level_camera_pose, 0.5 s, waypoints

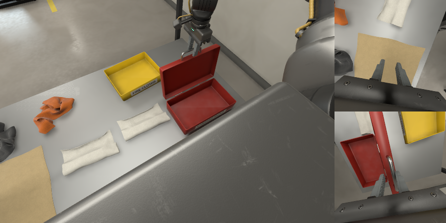R 109 443 546, -4 100 7, -50 -8 86, 29. L -591 567 31, 11 99 8, 51 1 -86, 31. Base. Head -31 61. Camera 741, 0 87 48, 100 0 0
R527611386496600507450492586029 L352642258511599508551501414031 B500500500 E500500

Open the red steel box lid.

R526611389495600508450491586040
